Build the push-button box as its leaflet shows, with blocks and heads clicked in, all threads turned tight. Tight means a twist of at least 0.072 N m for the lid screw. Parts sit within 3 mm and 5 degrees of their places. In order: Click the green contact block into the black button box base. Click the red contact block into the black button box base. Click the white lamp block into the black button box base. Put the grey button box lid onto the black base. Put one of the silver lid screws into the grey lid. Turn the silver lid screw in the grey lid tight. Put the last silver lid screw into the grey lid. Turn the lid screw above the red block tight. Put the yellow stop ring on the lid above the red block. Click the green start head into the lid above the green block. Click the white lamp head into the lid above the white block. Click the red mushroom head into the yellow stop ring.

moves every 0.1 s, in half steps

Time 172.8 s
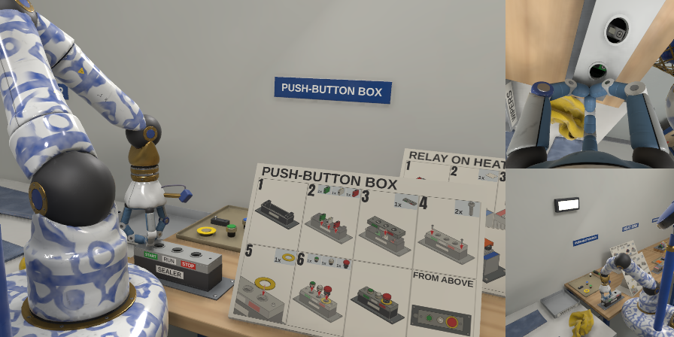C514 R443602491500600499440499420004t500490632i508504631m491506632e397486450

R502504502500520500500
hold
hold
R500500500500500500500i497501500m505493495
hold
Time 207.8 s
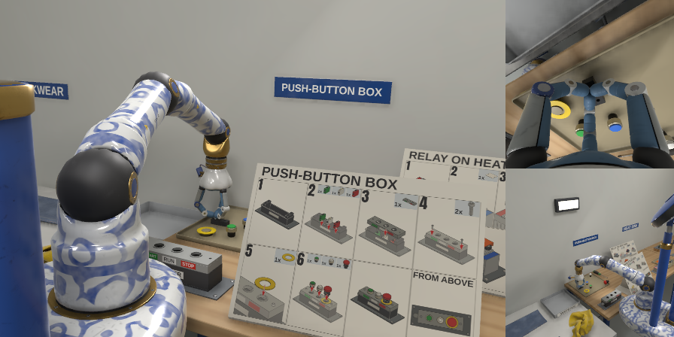C514 R474611566499600501599501512003t500490633i508505633m493504633e449520494

R502444496502502500500t500507495i491495493m509495493
R505418490512506499500m510494492
R509408483520510499500t500508494i490494492m511494491
R511416475526514499500i489493491
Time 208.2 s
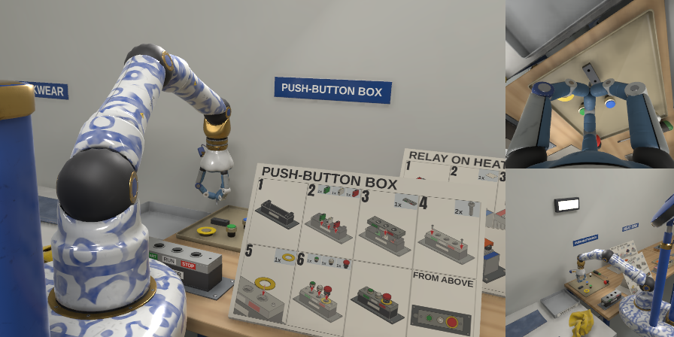C514 R476595564500599511600499507003t500490633i508505633m493504633e447506488

R510432471530516498500t500509493m512493490
R512442469532518496500i488492490m513493489
R512444469532518496500e484424433
R514444469532516496500t500510492i487492489m513492488e488432431
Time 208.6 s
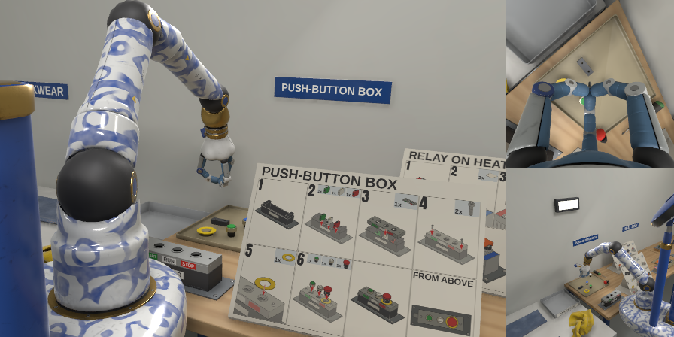C514 R478582558505594534600497494003t500490633i509505633m493504633e444487474

R514444469532516496500
R514444469532518496500
R512444469532518498500
R512444471532518498500
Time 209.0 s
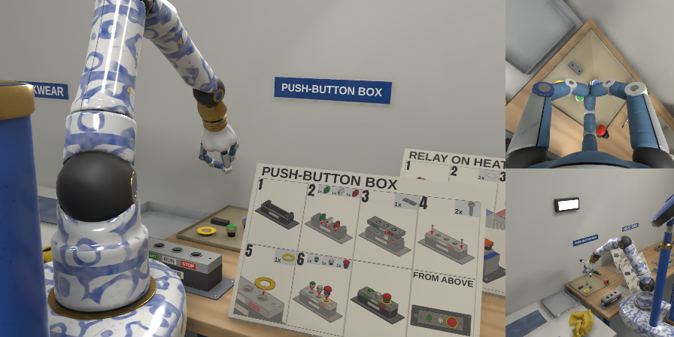C514 R481570552512583554598498480003t500490633i508505633m493504633e444475459

R512446473532516498500
R511456477526514499500
R509466481520510499500
R504482492510506499500
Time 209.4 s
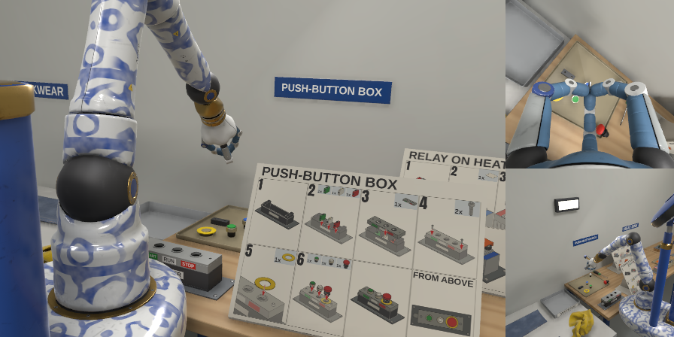C514 R484561548519573566596502471003t500490633i508505633m493504633e448469446

R502494498504502500500
hold
R502500500
B499500499
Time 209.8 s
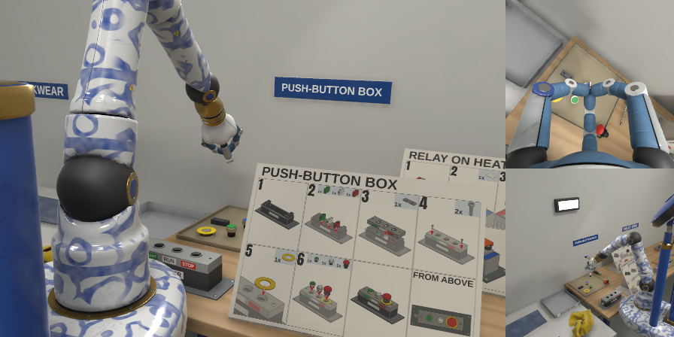C514 R484561548519572567596502471003t500490633i508505633m493504633e449468445

B490499496
B475499489
B461498482
B455498479
